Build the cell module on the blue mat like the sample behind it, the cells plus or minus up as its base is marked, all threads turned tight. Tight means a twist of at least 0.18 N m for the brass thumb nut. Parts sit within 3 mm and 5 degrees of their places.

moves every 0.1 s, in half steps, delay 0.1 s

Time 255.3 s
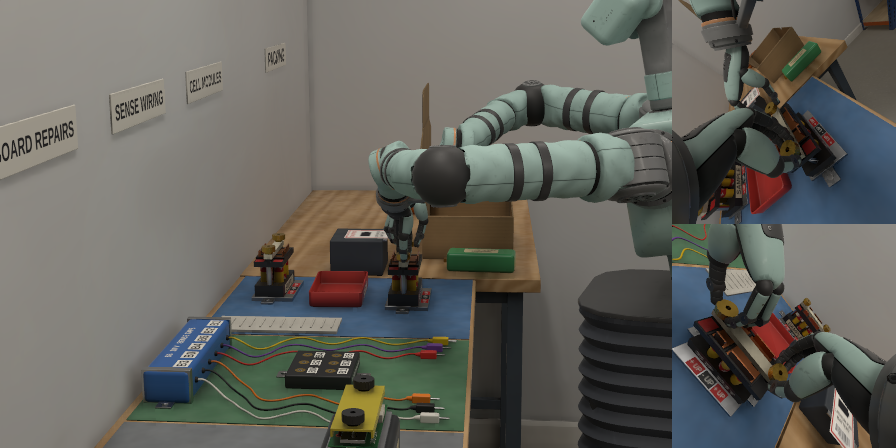C512 R531621777501600500400501509019t512525604i520557604m506557605e600561834 L527621750500600498481498402018t515475604i520444605m505444605e538568657

R500496500500468500500t501499500i500502500m499502500 L501498502503470500500t499501500i500498500m500498500
R506498501499408498500t501500499i500503500m500503500 L503498500500408500500t499502499i499498500m500497500
R507498502497392500500t501499499i500503500m500503500 L506496501500394500500t500503500i499497500m500497500
R502496503498392501500i500501500m500501500 L506498501500396500500t500503500i499497500
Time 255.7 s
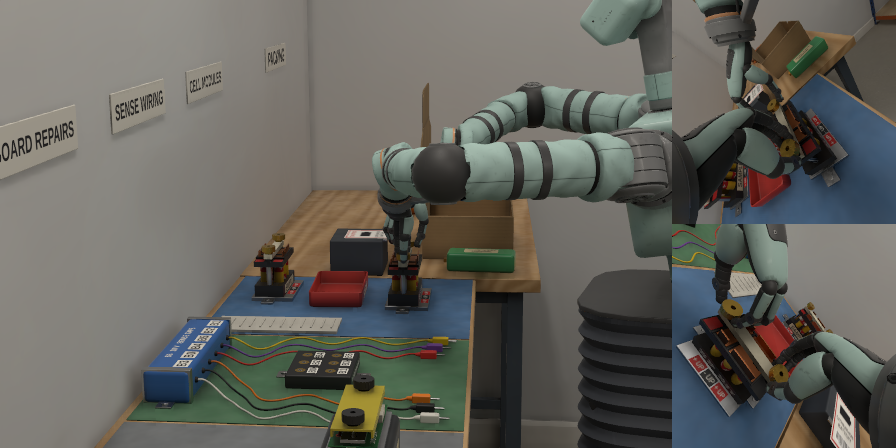C512 R531621776501600501402501482024t513522604i520559604m505559605e600562835 L527621750500600499508499400022t514476604i520441605m505441605e538567656

R497496502498394501500t500496500m500501500 L501498502501394502500i500498500m500499500
R497496500497394500500 L500496500501392502500t500503500i500499500
R500498500497390500500 L501496502501388502500
R500498500496386501500t500502501i500499501m501498501 L501498502501384502500t499498500i500502500m501503500
